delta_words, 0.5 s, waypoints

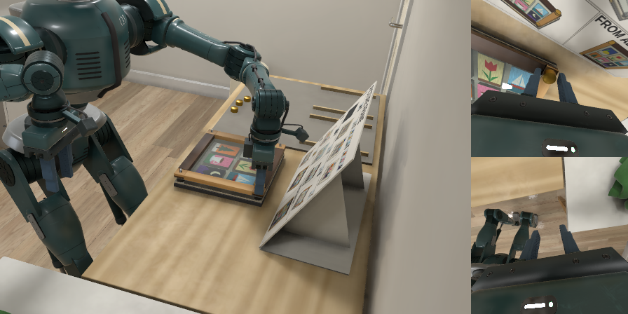R -292 529 787, 2 100 1, -25 2 -97, 40. L 103 648 986, 0 100 0, -9 0 -100, 33. Base. Camera 1504, 4 51 86, 100 -7 0

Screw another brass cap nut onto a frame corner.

L left 2 up 27 away 26 ccw 4 B500500500
